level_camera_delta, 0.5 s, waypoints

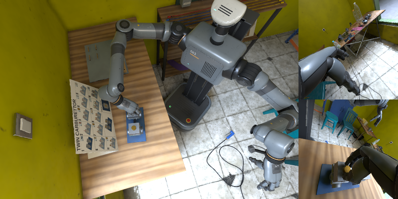R -129 919 319, 0 100 -1, 92 0 -39, 25, tips 16 25 123, 25 64 124, 6 68 124, -13 42 60. L 461 826 -20, -1 100 0, -16 0 99, 96, tips 17 13 122, 29 -106 123, 6 -107 125, -18 -107 121. Base. Camera 1064, -3 92 39, 100 3 0

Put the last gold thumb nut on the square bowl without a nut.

R498502500501390500499t500500500i500498500m500500500r500500500 L500500500500500500500 B500500500
